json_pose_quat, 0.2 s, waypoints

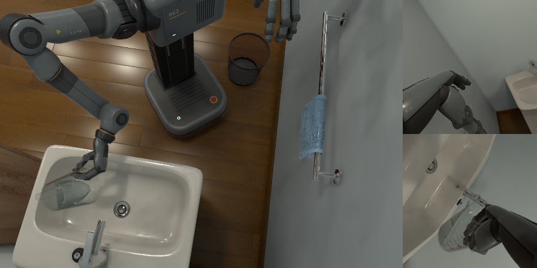R 383 -576 252, -6 -98 -17, 100 -5 -4, 0, tips 17 37 123, 24 52 124, 6 51 123, -13 55 121. L 412 33 677, 22 -19 -96, -92 29 -27, 96, tips 17 13 122, 29 -106 123, 6 -107 125, -18 -107 121. Camera 719 -315 1263, -24 15 -96, 50 87 1
{"right": {"position": [0.383, -0.576, 0.252], "rotation": [0.432, 0.544, 0.537, -0.479], "gripper": 0.000, "thumb": [0.017, 0.037, 0.123], "index": [0.024, 0.052, 0.124], "middle": [0.006, 0.051, 0.123], "ring": [-0.013, 0.055, 0.121]}, "left": {"position": [0.412, 0.033, 0.677], "rotation": [0.034, -0.580, 0.801, -0.141], "gripper": 0.096, "thumb": [0.017, 0.013, 0.122], "index": [0.029, -0.106, 0.123], "middle": [0.006, -0.107, 0.125], "ring": [-0.018, -0.107, 0.121]}}

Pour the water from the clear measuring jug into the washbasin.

{"right": {"position": [0.384, -0.572, 0.259], "rotation": [0.440, 0.522, 0.511, -0.523], "thumb": [0.021, 0.068, 0.108], "index": [0.023, 0.037, 0.116], "middle": [0.006, 0.045, 0.119], "ring": [-0.012, 0.048, 0.118]}, "left": {"position": [0.411, 0.033, 0.677]}}
